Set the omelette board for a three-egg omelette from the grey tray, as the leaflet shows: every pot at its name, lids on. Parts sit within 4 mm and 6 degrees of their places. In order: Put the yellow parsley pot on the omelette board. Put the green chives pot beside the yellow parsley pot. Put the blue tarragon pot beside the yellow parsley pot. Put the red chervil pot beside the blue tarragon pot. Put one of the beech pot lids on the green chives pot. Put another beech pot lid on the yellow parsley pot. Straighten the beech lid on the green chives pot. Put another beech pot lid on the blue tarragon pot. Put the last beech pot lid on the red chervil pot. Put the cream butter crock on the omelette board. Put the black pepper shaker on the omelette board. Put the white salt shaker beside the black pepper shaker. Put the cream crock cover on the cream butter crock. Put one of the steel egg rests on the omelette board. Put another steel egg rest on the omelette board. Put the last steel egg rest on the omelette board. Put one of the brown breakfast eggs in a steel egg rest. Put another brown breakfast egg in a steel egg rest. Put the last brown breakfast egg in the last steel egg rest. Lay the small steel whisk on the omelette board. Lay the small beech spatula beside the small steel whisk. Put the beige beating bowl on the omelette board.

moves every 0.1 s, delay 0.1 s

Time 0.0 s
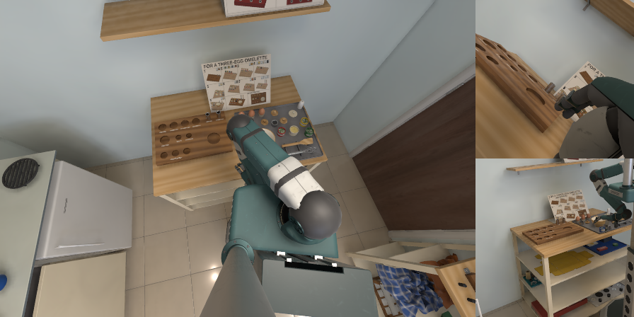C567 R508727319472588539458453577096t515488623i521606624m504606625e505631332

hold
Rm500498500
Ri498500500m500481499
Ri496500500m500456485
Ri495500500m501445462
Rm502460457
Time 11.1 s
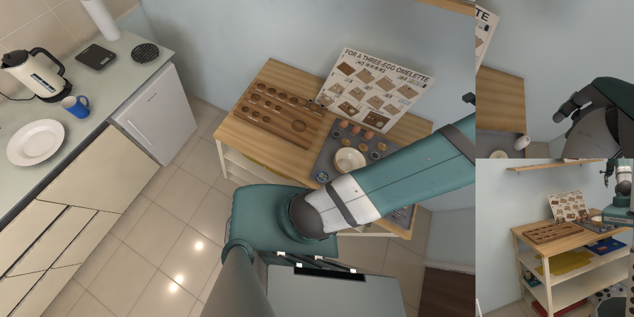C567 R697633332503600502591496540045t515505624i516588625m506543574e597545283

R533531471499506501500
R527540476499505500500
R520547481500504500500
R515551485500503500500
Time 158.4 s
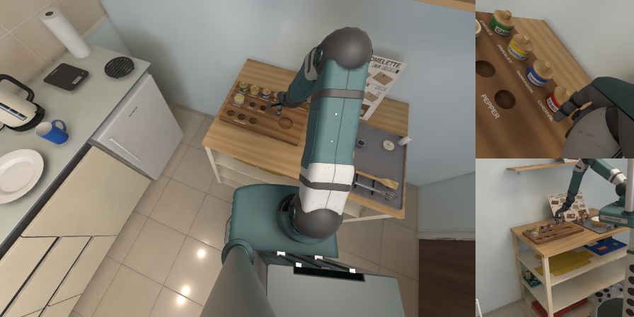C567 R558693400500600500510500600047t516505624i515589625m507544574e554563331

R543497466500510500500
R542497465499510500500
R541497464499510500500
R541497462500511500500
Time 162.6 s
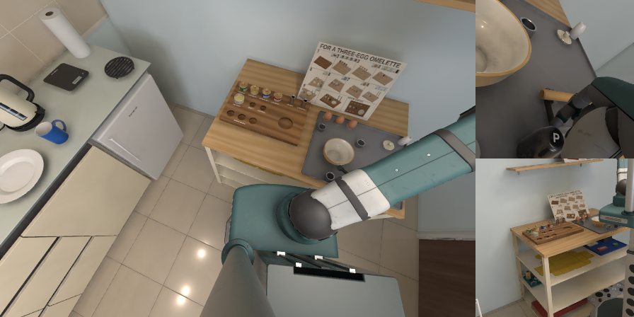C567 R637706307500600500590500543026t515518625i515575625m506544574e613565291

Rt500504500
Rt500505500i500495500
Rt500505500i500495500
Rt499500500i500495500
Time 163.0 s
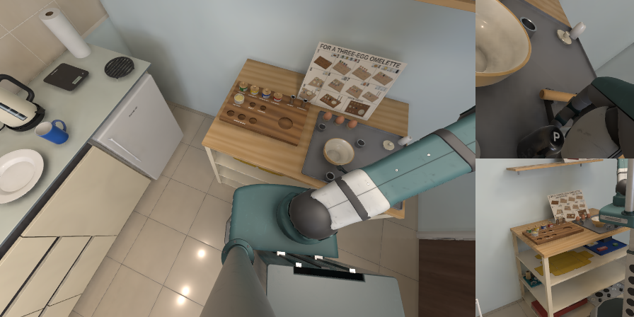C567 R637706307500600500590500543019t515523625i515569625m506544574e613565291

Rt500504499i500496499
Rt501510498i501492498m500500497
Rt501515496i501489496
Rm500500497
Rt501515497i502487497m500500497
Rt501513497m500500497
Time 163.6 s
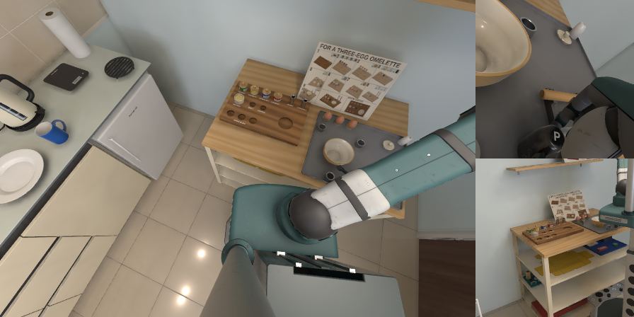C567 R637706307500600500590500543016t515525624i515568625m506544571e613565291

Rm500500497
R500499500
R500493500m500500497
R500485500
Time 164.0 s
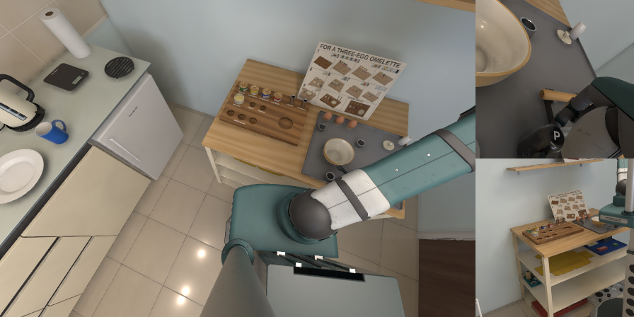C567 R637706307500600500590500543016t515525624i516568625m507544568e613565291

R499475502500499500500m500500497
R498466505
R496459513500496500500
R492458522500493500500m500501498
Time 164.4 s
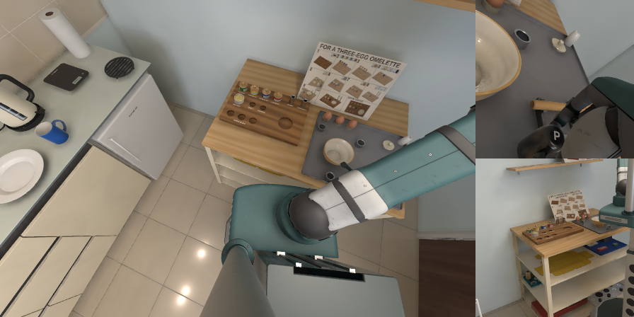C567 R636696308500600500590500544016t515525624i516568625m507544564e606555289

R488468534500490500500
R485480543500488501500
R483491549500486501500
R482499552500486500500
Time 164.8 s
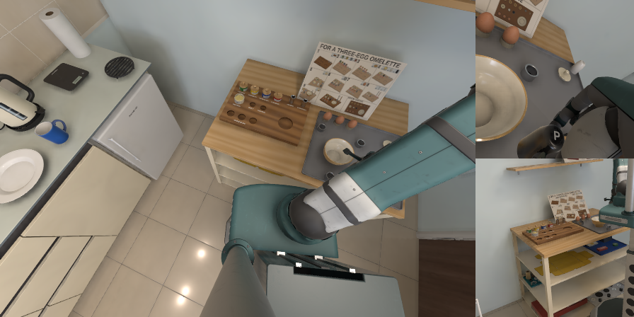C567 R633683318500600500584500554016t515525624i516568625m507545563e592544289

R480503552501487500500
R478505551501487500500
R474506550500487500500
R472506549500487500500
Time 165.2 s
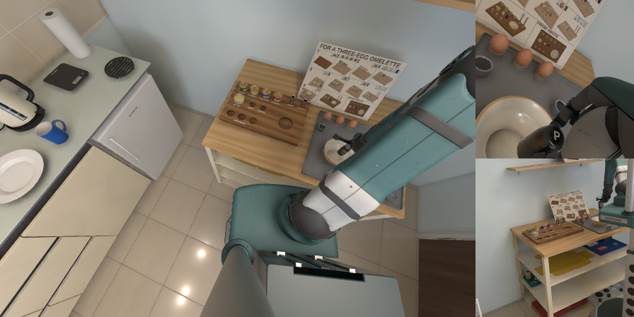C567 R624682341500600499570500571016t515525624i516568625m507545562e587546299

R468506547501487500500
R466506545501488500500
R463507543501488501500
R462507541500488501500
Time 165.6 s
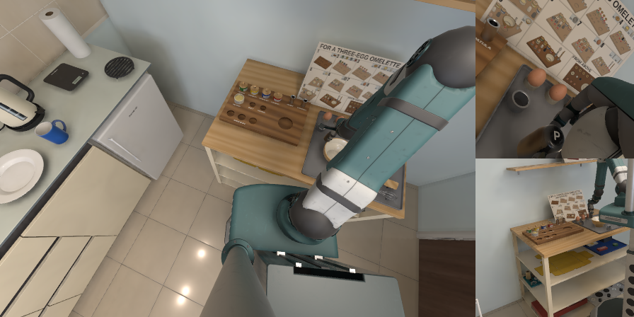C567 R612685360500600499556500583016t515525624i516568625m507545562e581549309

R460507539500488500500
R459507538501488500500
R457507536501489500500
R457507535501489500500
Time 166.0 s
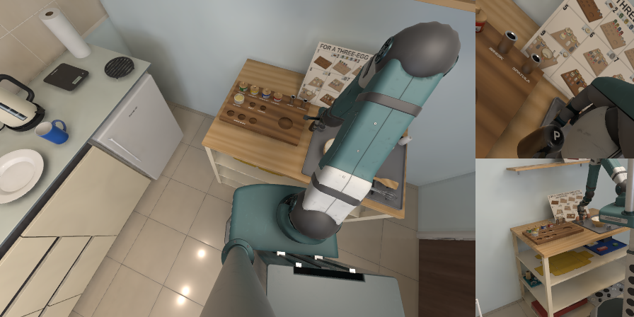C567 R596687376500600499540501592016t515525624i516568625m507545562e574553317

R457507534501489500500
R455507533500489500500
R455507532500490501500
R455507531501490501500
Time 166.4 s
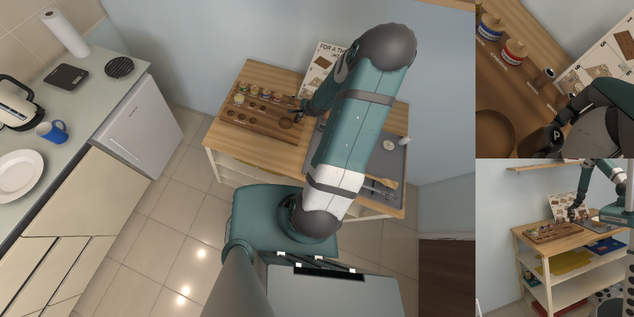C567 R581690389501600500526500596016t515525624i516568625m507545562e565558325

R455506531501490500500
R455506531501490500500
R455507530500491500500
R456506530500492501500
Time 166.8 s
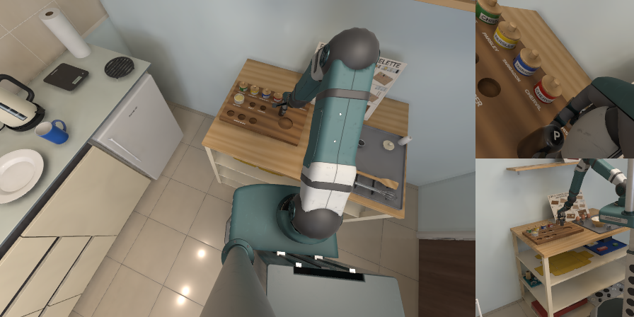C567 R560693404501600500510500600016t515525624i516568625m507545562e556564331

R460505527501493501500
R466505523501494500500
R476504516500495500500
R484502511
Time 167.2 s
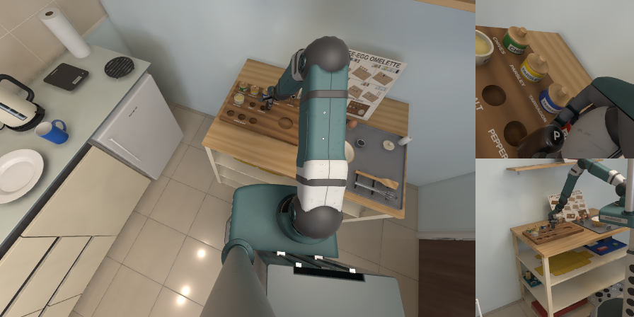C567 R544696415500600500499500600016t515525624i516568625m507545562e548571336

R492500505501499500500
hold
R499499500
hold
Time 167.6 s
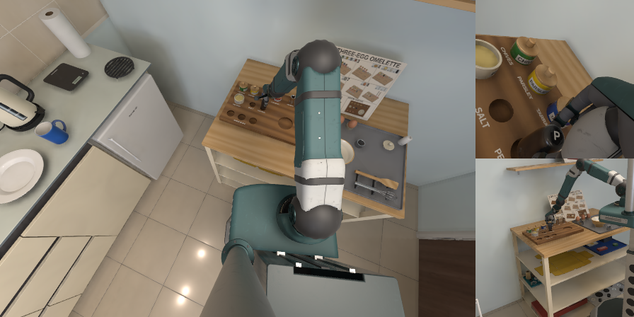C567 R540696418500600500496500600016t515525624i516568625m507545562e546573337

hold
hold
R500501500
R499504500500500500500
R499505500
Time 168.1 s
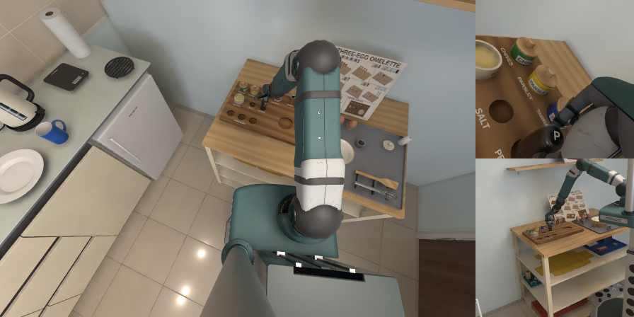C567 R539697418500600500496500600016t515525624i516568625m507545562e546573337

R500505500
R500505500
R500506500
R500506500
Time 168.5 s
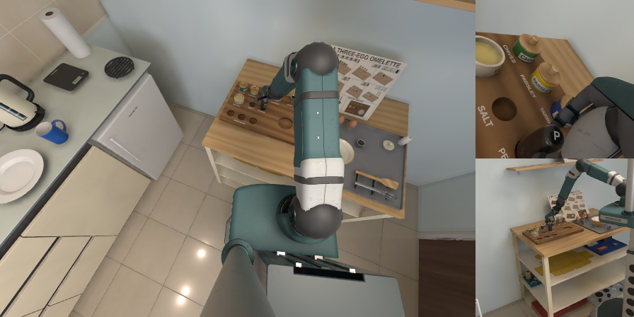C567 R539699418500600500496500600016t515525624i516568625m507545562e546575338

R500506500
R500506499
R500505499
R500505500
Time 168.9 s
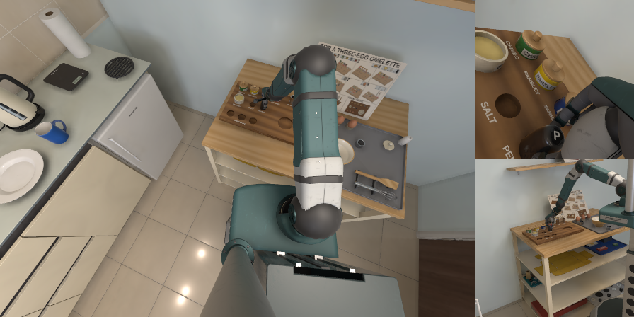C567 R539702418500600500496500600016t515525624i516568625m507545562e546577339

R500504501
hold
hold
Rt502512497
Rt501506499i501494499
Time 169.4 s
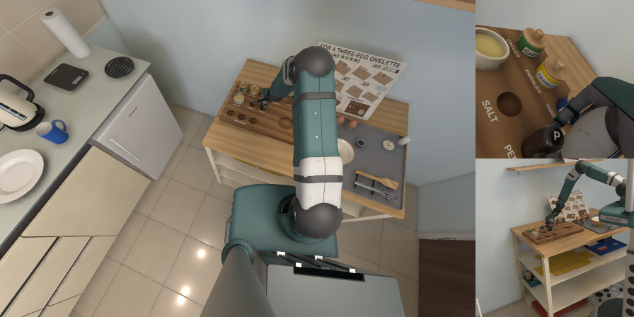C567 R539703418500600500496500600017t515525624i516568625m507545562e546578339

R500500500t499500500i500501500
R500499500t500498500i500503500
Rt500496500i500504500
R500498500t500490500i500510500m500499503
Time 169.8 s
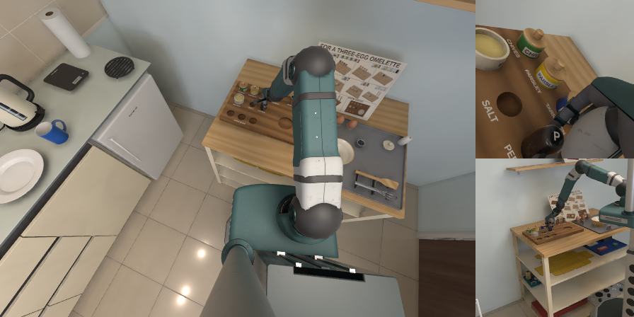C567 R539703418500600500496500600019t515524624i516570626m507545562e546578339

R501497500t500492500i500508500m500499506
R500493500
R502488499m500500506
R509481497501500499500m500500506
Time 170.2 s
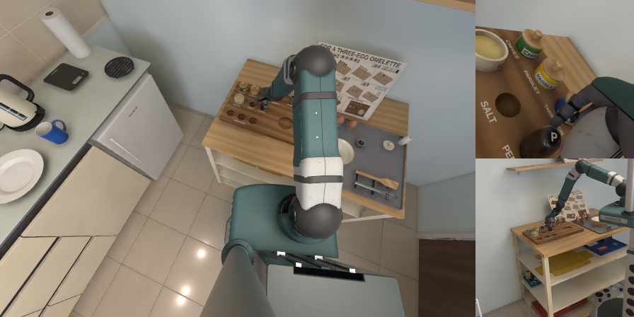C567 R539701418500600500496500600031t515515624i516579626m507544568e546577339

R520477493501501498500
R535483490501502497500
R547493486502503495500m500500501
R552499485502503495500
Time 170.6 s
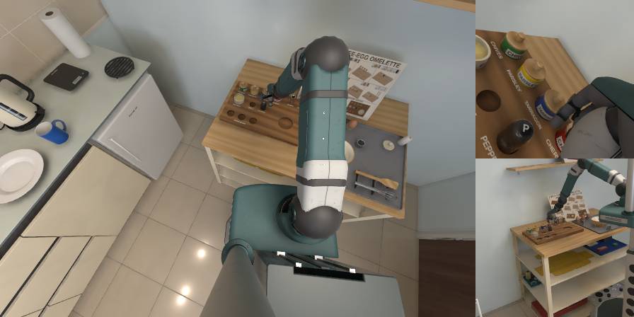C567 R545694416502600502497498600032t515514624i516579626m507544573e550569335

R553500485502503494500
R553500485502503494500
R553500484501504494500
R554500484501504494500
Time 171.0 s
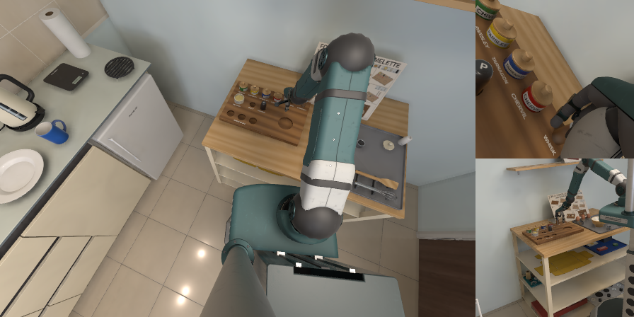C567 R570693410511599505502495600032t515514624i516579626m507544574e560567333

R554500484501504494500
R554500484501504494500
R554500484501504493500
R554500484500504493500
